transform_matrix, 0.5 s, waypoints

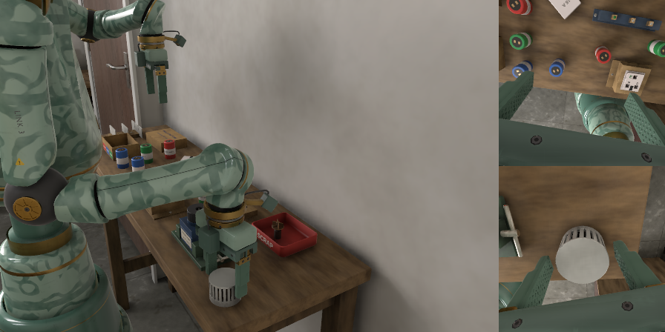R 287 -339 40, -1 1 -100, 25 -97 -1, 74. L 333 208 255, 1 0 -100, 0 -100 0, 110. Camera 47 -897 510, 42 82 -39, 89 -46 0
right matrix: 0.968 0.250 -0.010 0.287 0.250 -0.968 0.007 -0.339 -0.008 -0.010 -1.000 0.040; gripper: 0.074
left matrix: 1.000 -0.001 0.009 0.333 -0.001 -1.000 0.000 0.208 0.009 0.000 -1.000 0.255; gripper: 0.110

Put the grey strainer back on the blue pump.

right matrix: 0.968 0.249 -0.008 0.287 0.249 -0.968 0.005 -0.340 -0.007 -0.007 -1.000 0.026
